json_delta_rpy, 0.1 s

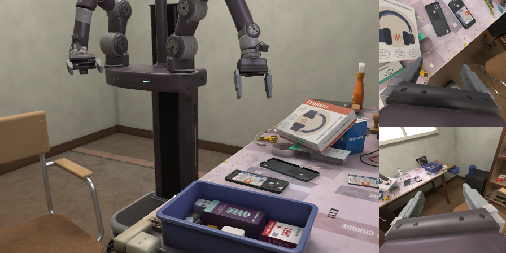R 395 -18 259, 57 80 -21, 81 -58 -1, 94. L 197 570 187, 38 28 -88, 64 -76 3, 94. Camera 1339 1031 423, -81 -51 -28, -53 85 -1

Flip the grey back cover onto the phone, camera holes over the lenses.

{"left": {"position": {"x": 16.7, "y": 14.7, "z": -5.0}, "rotation": {"roll": 1.7, "pitch": -0.6, "yaw": 3.4}}}
